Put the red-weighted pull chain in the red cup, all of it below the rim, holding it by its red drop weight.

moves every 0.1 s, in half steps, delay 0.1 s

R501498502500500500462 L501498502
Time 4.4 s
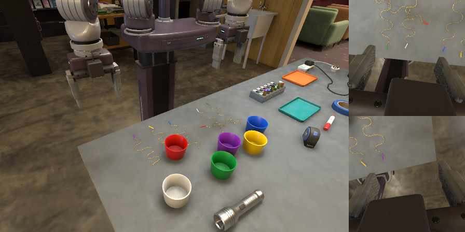C537 R449575364501600500414501448094e457470415 L548566414500600501415501448094e547464467

R509500507500498500500 L505498504
R518502511500492500500 L513498506
R536508520500484500500 L527498507
R558516531500474500500 L542498507
R573520537498468499500 L551500510
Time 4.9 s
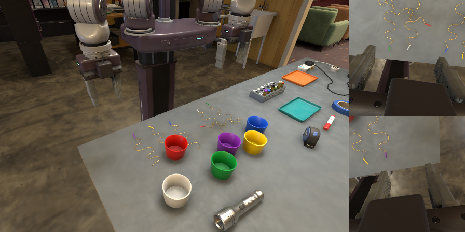C537 R455577367500600501419501441056e459470415 L552566414500600501415500448094e549464467

R579524538498466499500 L555500511
R580524541500466500500 L553498511
R580524541501466498500 L550498508
R580524541501464498500 L542498507
R580524541501464498500 L529498506
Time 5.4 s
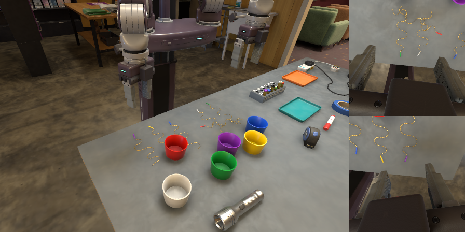C537 R477584377500600500443500418056e470470418 L566566416499600501415500448094e555464468

R580524541501466498500 L515498504
R580524541501464498500
R582524541501464498500
R582524541501464498500
R582524539499464498500
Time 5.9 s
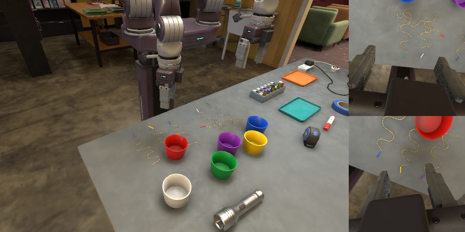C537 R499591388500600501473500404056e484472419 L569566417500600501415500448094e557464468

R580524541501466498500
R579528538501466498500
R575534537501464498500
R570544534501464498500
R562554530499464498500
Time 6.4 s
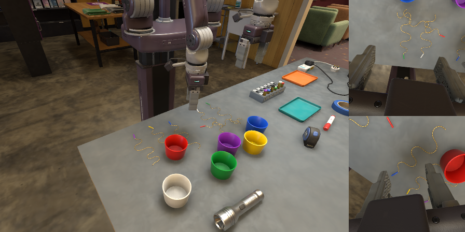C537 R520600398499600500507501400056e499479422 L569566417500600501415500448094e557464468

R553562527499466498500
R546566523501468498500
R536554518501474498500
R523534513499482498500
R512518508
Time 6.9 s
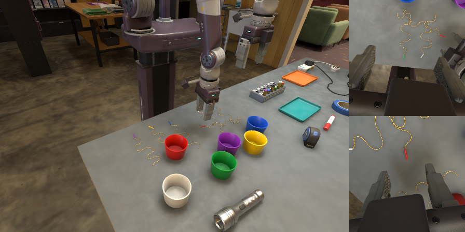C537 R532616404499600500535500406056e513493422 L569566417500600501415500448094e557464468

R505506504501498498500
hold
hold
hold
hold
L499498504
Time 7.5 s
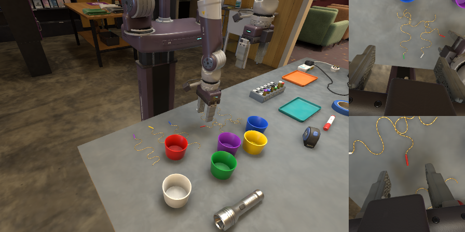C537 R534618404500600500537500407056e514495422 L569566417500600501415500448094e557464468

R497496503
L497496503
hold
L499498502
hold
R499504502500500500464
